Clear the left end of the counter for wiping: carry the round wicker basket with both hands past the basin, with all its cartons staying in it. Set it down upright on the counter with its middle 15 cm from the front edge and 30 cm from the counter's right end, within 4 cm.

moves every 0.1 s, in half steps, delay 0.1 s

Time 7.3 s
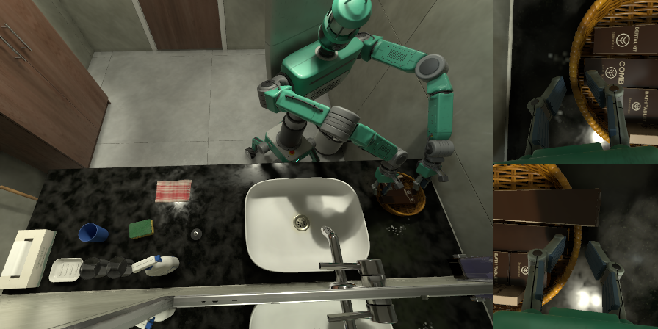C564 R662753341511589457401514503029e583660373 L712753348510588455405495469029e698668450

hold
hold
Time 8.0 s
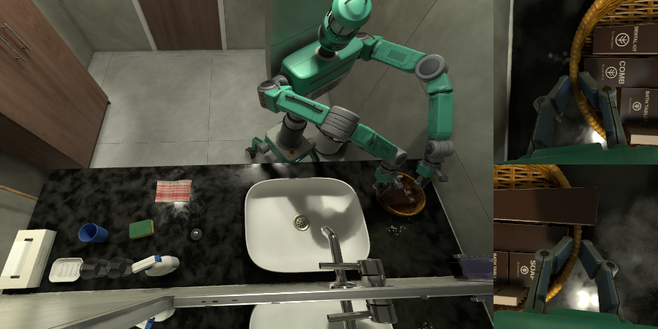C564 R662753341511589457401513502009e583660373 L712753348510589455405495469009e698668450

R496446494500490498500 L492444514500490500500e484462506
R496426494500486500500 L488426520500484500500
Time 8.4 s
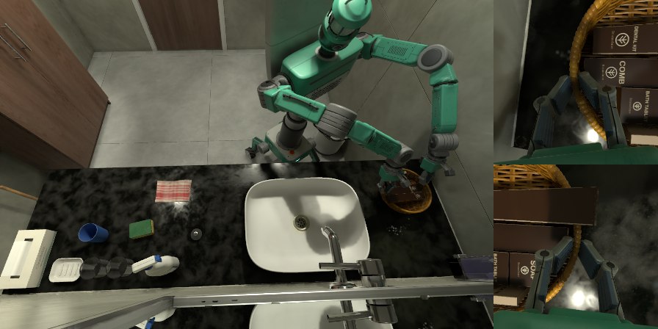C564 R662741339515589458401513494009e578655372 L711741351515588456408495460009e695659452

R484406506500480498500 L471404539500478500500
R480410514500482500500 L465410547500478500500
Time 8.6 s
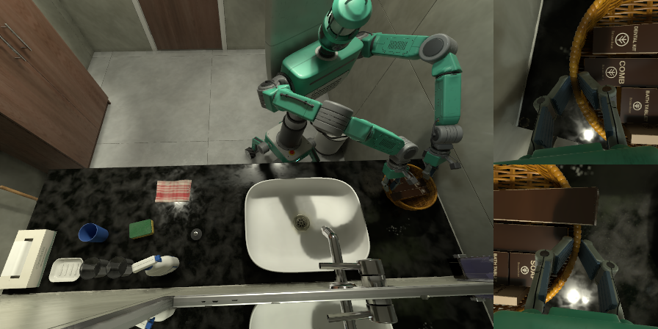C564 R660731339519589459402514486009e573650371 L709731355518588456412495453009e692650456

R474418526498480500500 L457418557500480500500
R467430535500480498500 L453430565502480500500e451428541
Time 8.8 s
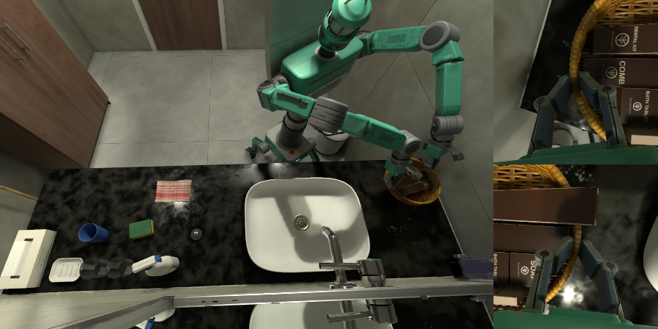C564 R658721340521589460403514479009e568646371 L705721360522588458416495446009e687640460

R471452533500486498500 L459452557502484502500e455448531
R480474524500492500500 L469474539502490502500e472470519
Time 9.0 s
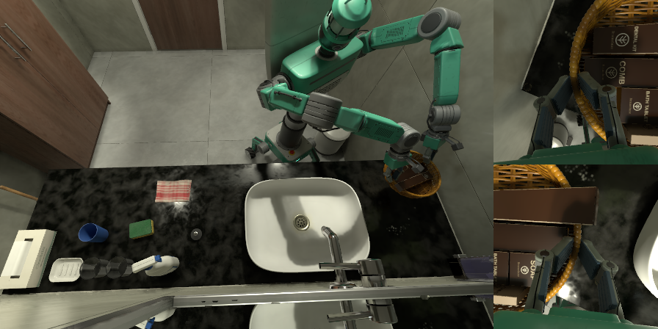C564 R654714344525589462405514471009e561641371 L700715367525588459420495441009e681631465

R490492512 L486490520e490490506
L498496506500498500500e500502498
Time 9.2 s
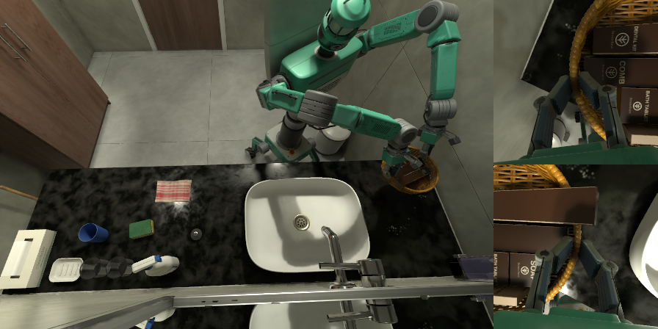C564 R652713346526589462406514469009e558639371 L697713371525588461421495438009e677627468

R500498504500500500500
hold
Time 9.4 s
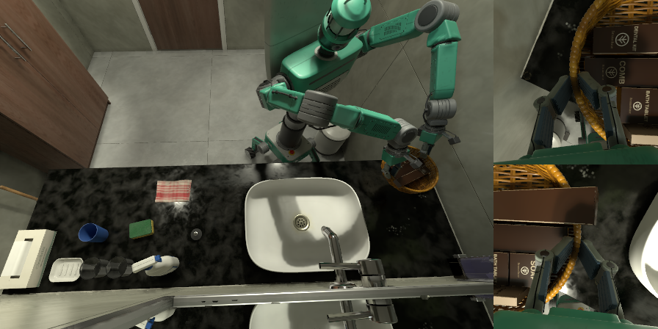C564 R652713346526589463406514469009e557639371 L697713371526588461421495438009e677627468

R500496504
hold
hold
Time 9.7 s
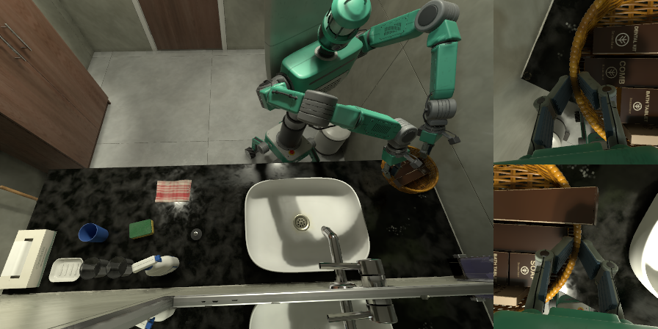C564 R653713346526589463406514469009e557639371 L697713371526588461421495438009e677627468

R502496504
hold
hold
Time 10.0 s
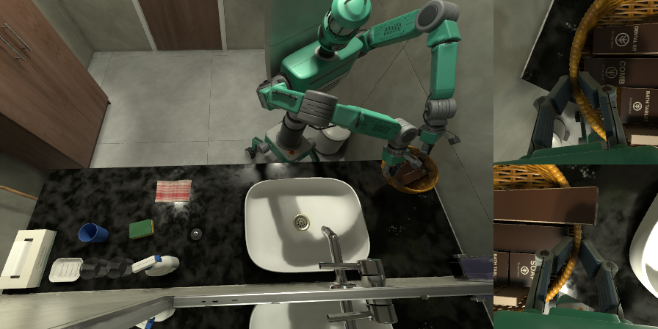C564 R653713346526589463406514469009e558639371 L698713371526588461421495438009e677627468

L498494502
hold
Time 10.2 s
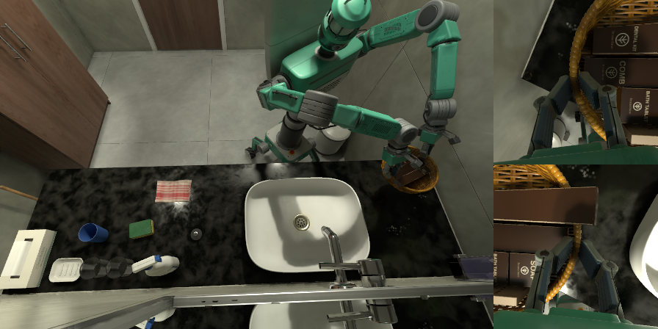C564 R653713346525589463406514469009e558639372 L698713371526588461421495438009e677627468

B499497497
L498496502 B495489488
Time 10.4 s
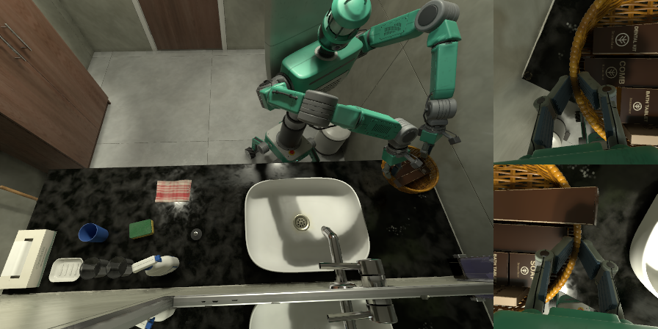C564 R653713346525589462406514469009e558639372 L698713371526588461421496438009e677627469

B490478476
B485468464
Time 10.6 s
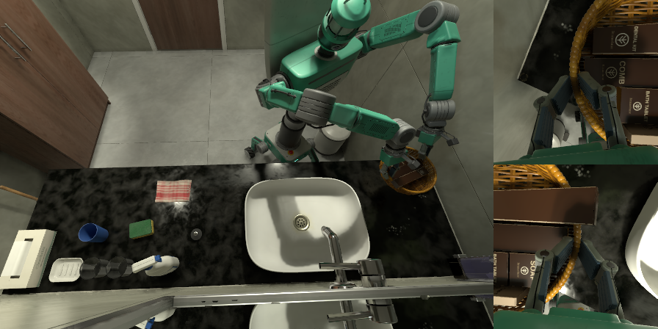C564 R648713345524589462405513471009e554639372 L694713368524588460420495440009e675627467

B480459454
R484498496 B476452445
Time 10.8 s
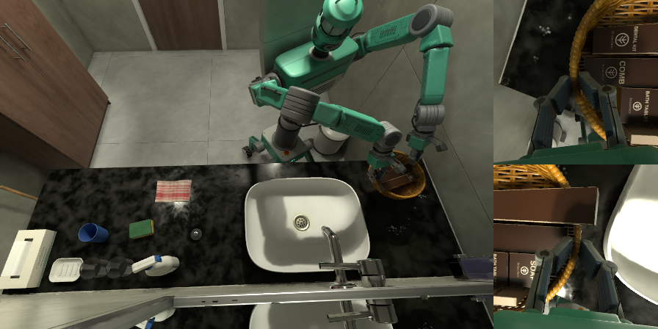C564 R631713340521589460404513477009e540639372 L678713360521588459416495445009e666627461

B473447438
B471445434
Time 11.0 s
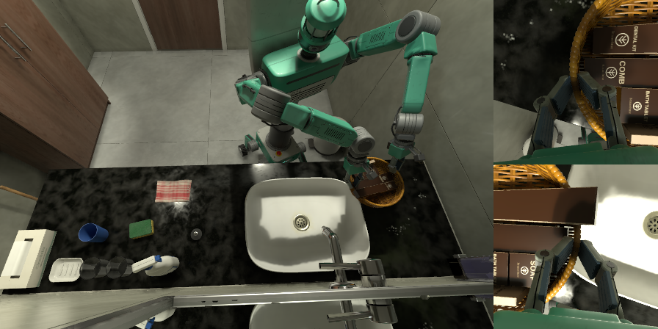C564 R604713334518589459402514486009e519639374 L652713350518589457412495453009e652627452

B470444433
B471446434
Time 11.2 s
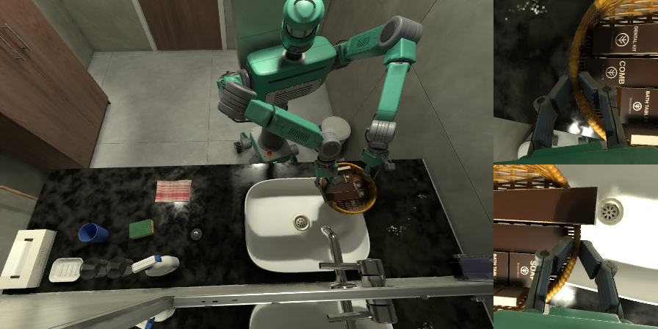C564 R574713330515589457401514496009e495639379 L623713341514588456408496462009e635627443

B473449438
B475454444
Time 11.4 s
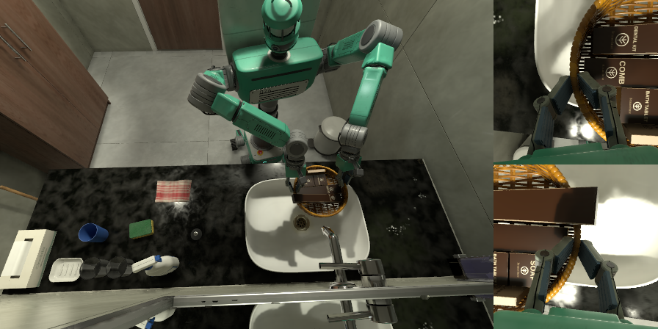C564 R545713330510589456401514506009e472639387 L596713336510588454404496472009e617627436

B479461453
B485469463
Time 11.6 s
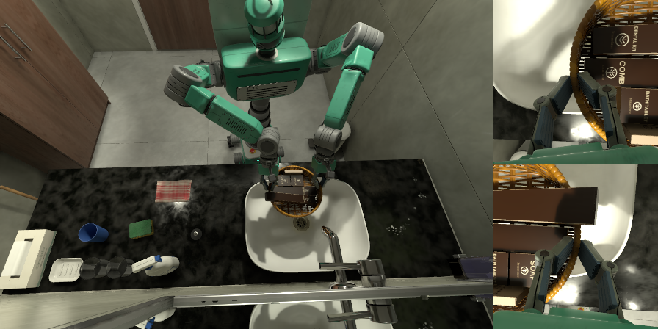C564 R521713333507589455402514514009e452639395 L572713335506588454402496479009e602627432

B490479475
B495490488
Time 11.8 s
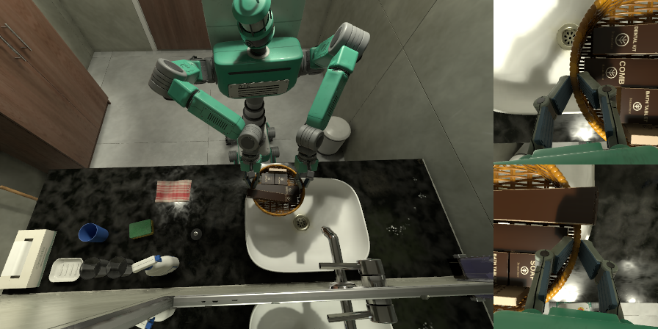C564 R507713335505589455403515519009e440639402 L558712334504588453401496485009e591627430

B499496497
B501493499
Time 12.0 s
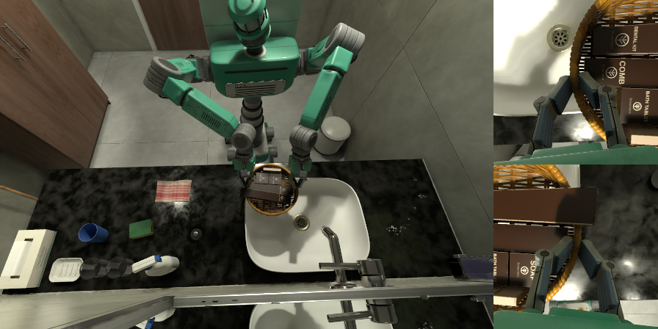C564 R503713336504589455403514520009e436639405 L554713334503588453401496486009e588627429

B500486498
B499478496
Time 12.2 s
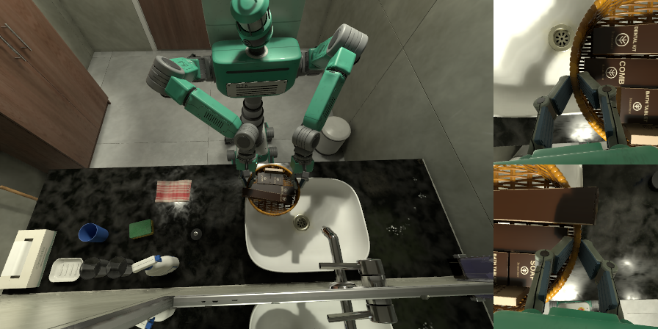C564 R505713336503589455403513520009e435639405 L556713334502588453401495486009e587627429

B499470494
B499464493
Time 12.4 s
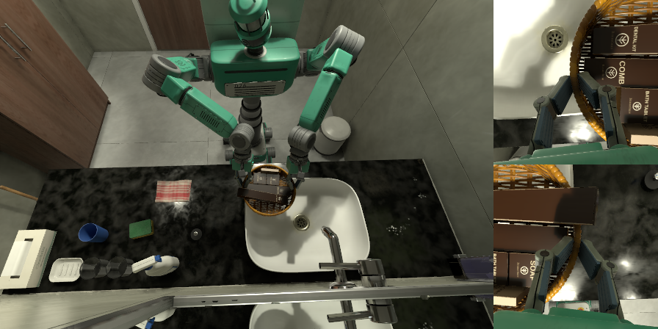C564 R499713336502589455403513521009e429639405 L550713334501588453401494487009e582627428

B499459493
B498455491
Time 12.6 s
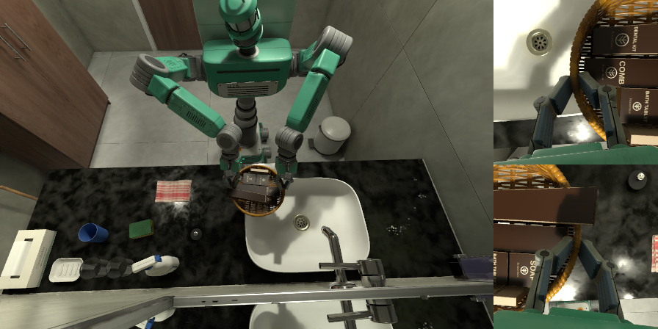C564 R487713335502589455403514522009e420639406 L538713333501588453401495488009e572627427

B498450490
B498446489
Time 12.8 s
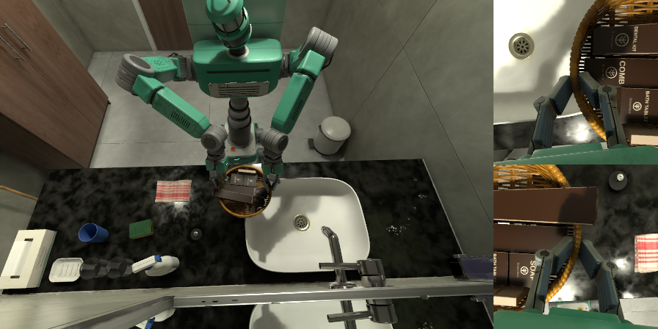C564 R473713335502589455404514523009e408639406 L524713332501588453401495489009e561627426

B497442488
B497438487
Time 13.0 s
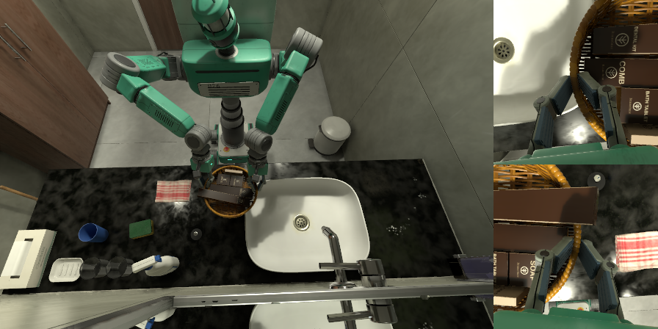C564 R459713335501589455404514525009e395639407 L510713331500588453401495491009e548627424

B497434486
B497432486
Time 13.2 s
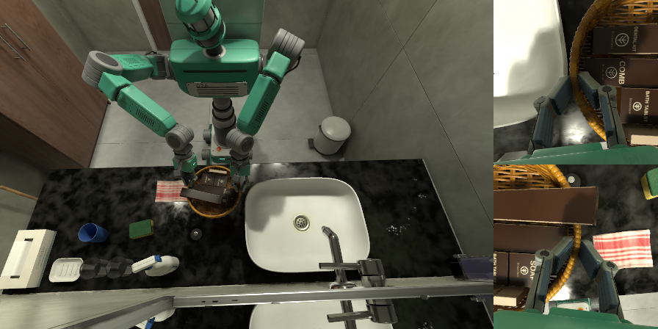C564 R442713335500589455405513527009e380639409 L493713330499588453400495493009e534627423

B497430486
B497429486
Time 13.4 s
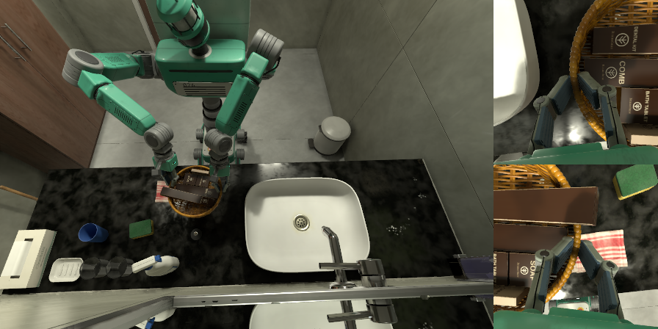C564 R423713336499589455405514529009e364639411 L474713330498588453400495495009e517627422

B497428485
B497429485
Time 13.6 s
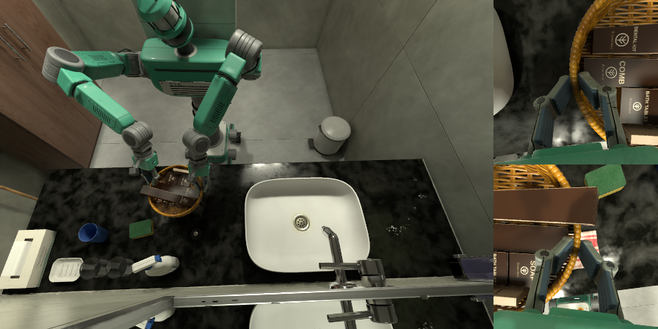C564 R404713337498589455406514531009e347639414 L454713330497588453400495497009e500627421

B497429486
B497431486
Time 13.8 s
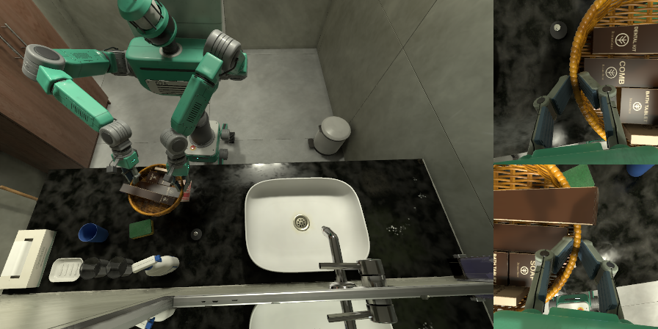C564 R385713339497589455407514533009e329639417 L435713331496588453400496500009e483627420

B497433486
B497435487
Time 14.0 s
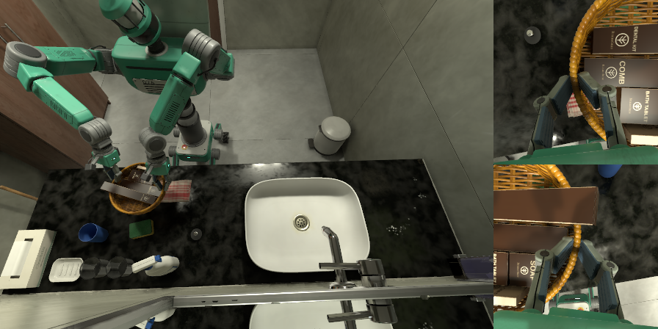C564 R366713341496589455407514535009e313639420 L416713332495588453400496502009e466627420

B497439488
B497442488
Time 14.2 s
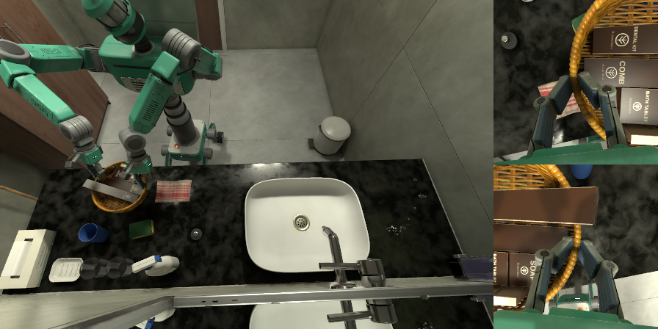C564 R349713343495589455408514537009e297639423 L399713333494588454400496504009e451627421

B498447489
B498452490
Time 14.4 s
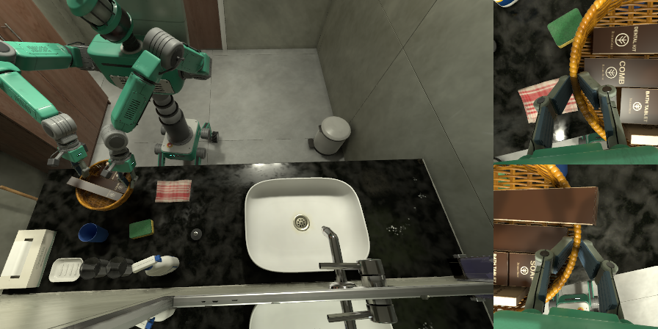C564 R334713346495589455409514539009e283639427 L383713334494588454400496506009e436627421

B498458491
B499463492
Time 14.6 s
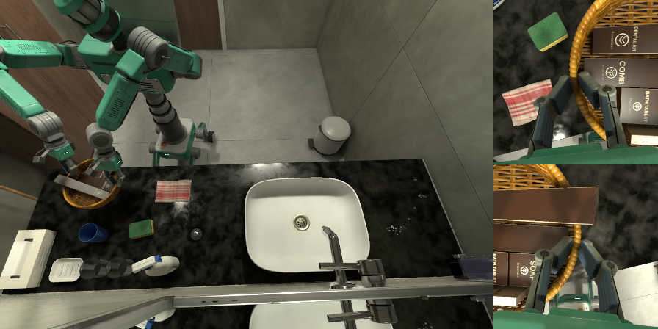C564 R321713348494589455409514540009e271639430 L371713336493588454400496507009e425627422

B499469494
B499475495
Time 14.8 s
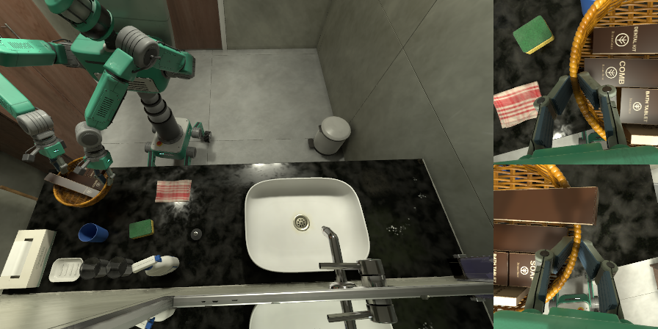C564 R312713350493589455410514541009e262639432 L362713337492588454400496508009e416627422

B499482496
B500488497
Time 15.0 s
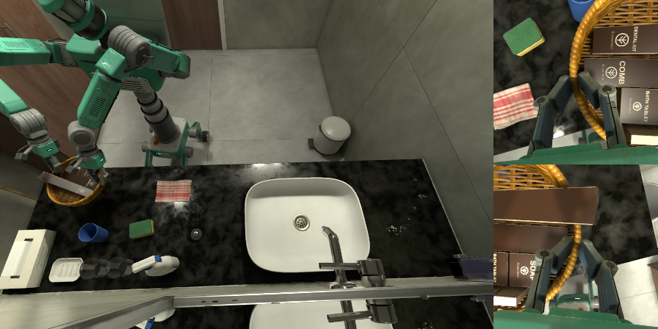C564 R306713351493589455410514542009e256639434 L355713338492588454400496509009e410627423

hold
hold
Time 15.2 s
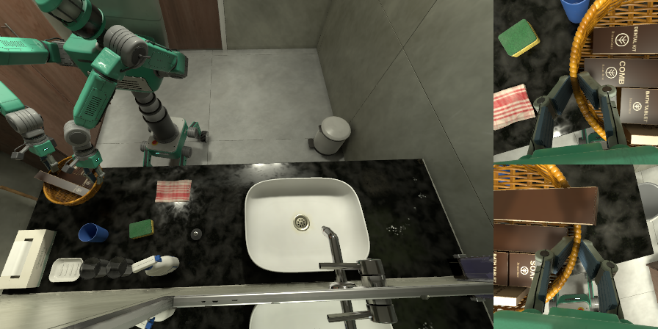C564 R303713351493589455410514542009e253639434 L353713338492588454401496509009e407627423

hold
hold
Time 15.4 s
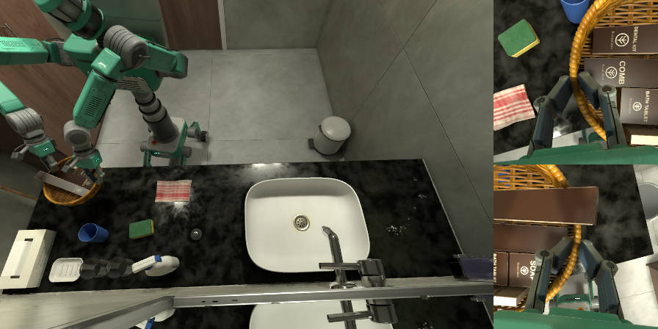C564 R304713351493589455410514542009e253639434 L353713338492588454401496509009e406627423

hold
hold
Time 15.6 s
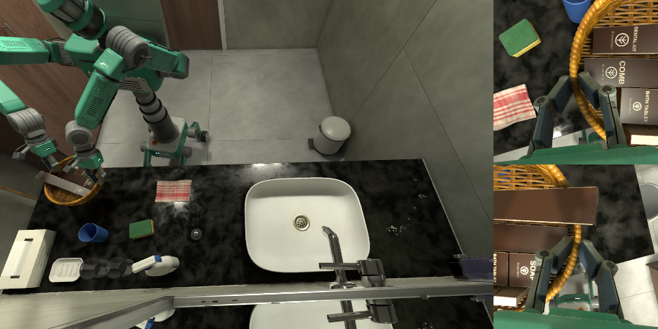C564 R305713351492589455410514542009e253639434 L354713338491588454401495509009e406627423

R498514502 L498512502
R498532502 L498532502500500500500
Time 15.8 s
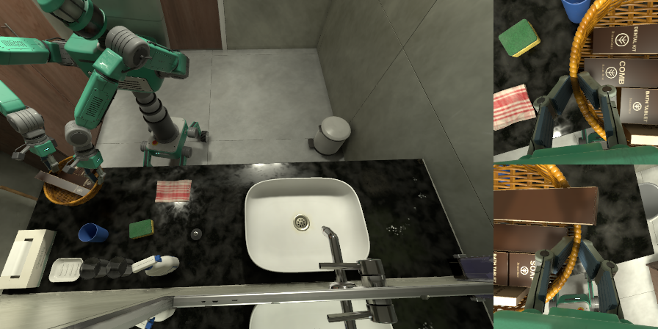C564 R304713351493589455410514542009e253639435 L354713338492588454401495509009e406627423

R498560500 L498560500
R496578498 L498578498
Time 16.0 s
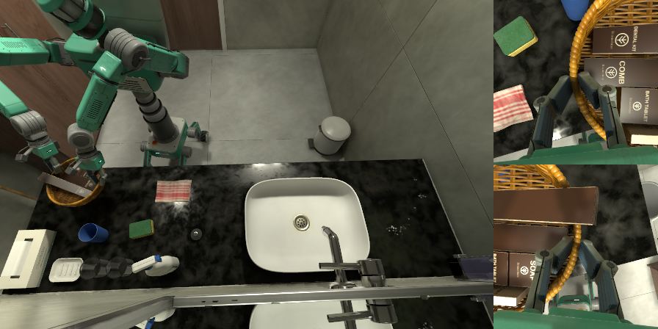C564 R304718351493589455410514542009e252640434 L353718338491588454401495510009e405628422

R498586500 L498588500
R498586502 L498586500
